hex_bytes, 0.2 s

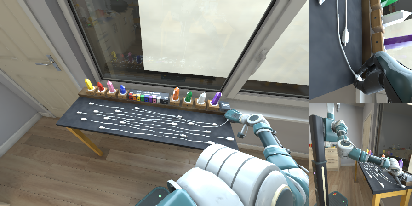R 529 678 445, 37 87 34, -68 0 74, 6, tips 15 32 125, 15 62 127, 7 44 74, -10 40 66, -22 39 59. Base. Head -35 48. Camera 694, 0 74 67, 100 0 0

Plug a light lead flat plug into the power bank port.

7FF8027FC800800800FFF8008008008087F77EF800800800800800800800800800800800800800800
